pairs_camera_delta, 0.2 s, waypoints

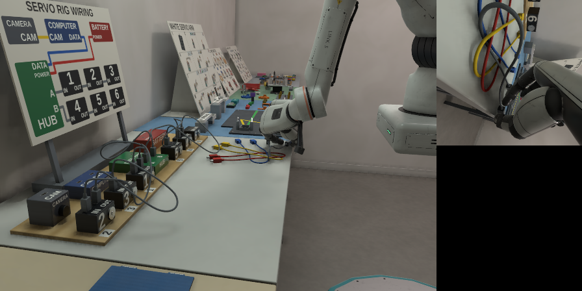R 221 -19 1227, 43 35 83, -85 -15 50, 4, tips 30 45 177, 30 88 178, 8 53 98, -14 52 85, -30 52 79. Base. Camera 344, 1 -96 -28

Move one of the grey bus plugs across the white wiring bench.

position x=+0 y=+1 z=+0 rotation rx=-0.2 ry=+0.0 rz=+0.0 grip=-4 thumb thumb_x=-2 thumb_y=+12 thumb_z=-3 index index_x=+1 index_y=-5 index_z=-1 middle middle_x=+0 middle_y=-1 middle_z=+1 ring ring_x=+0 ring_y=-1 ring_z=+1 little little_x=+2 little_y=-1 little_z=+1 | base forward=+0 left=+0 turn_left=+0.0
